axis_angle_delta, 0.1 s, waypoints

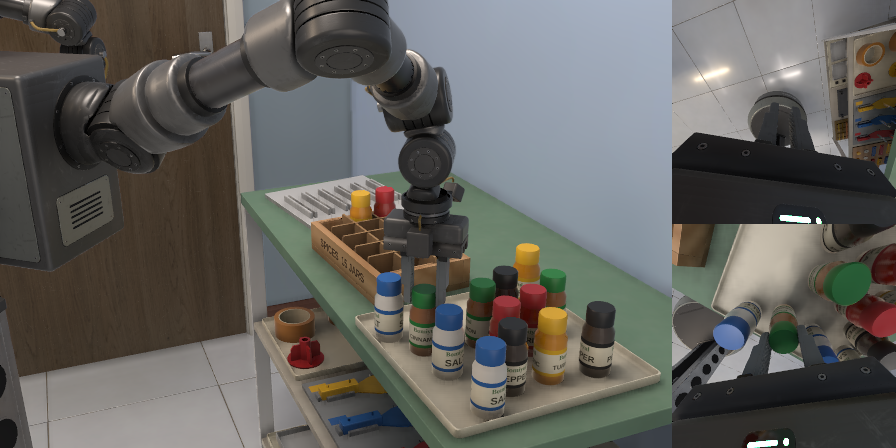R 178 -642 876, 0 0 -100, -2 -100 0, 36. L 526 168 931, 0 0 -100, 19 -98 0, 16. Base. Camera -790 -868 1375, 87 32 -36, 34 -94 -2

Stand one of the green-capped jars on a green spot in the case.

right position: 0.1 0.0 0.0; rotation: 0.00 0.97 0.23 0.3; gripper: 3.1
left position: 0.0 0.0 0.0; rotation: -0.18 0.60 -0.78 0.3
base: 0.0 0.0 0.1
